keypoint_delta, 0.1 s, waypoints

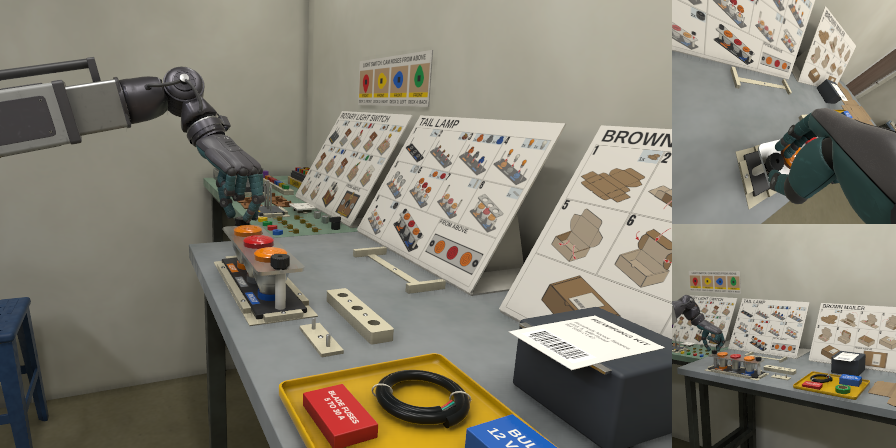R -160 187 863, -1 100 0, 89 0 -46, 26, tips 14 26 122, 24 68 123, 6 67 123, -8 28 65, -17 31 57. Base. Camera 282, 1 23 97, 100 -3 0

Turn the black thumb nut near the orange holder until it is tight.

R499500500493500469511499530t500499500i500501500m500502500r499502511l500500507 B500501500
